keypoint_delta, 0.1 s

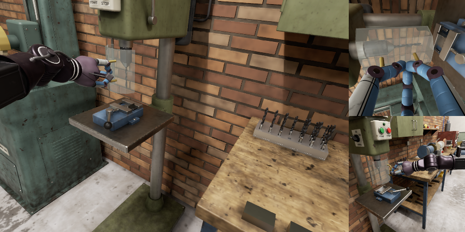R -211 205 674, 32 30 90, -56 82 -7, 1, tips 0 -9 147, 6 2 146, -9 7 145. Camera 436, 4 45 89, 100 -10 0

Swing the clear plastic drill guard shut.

R526500506491504502496496502t500506496i494497496m504495498
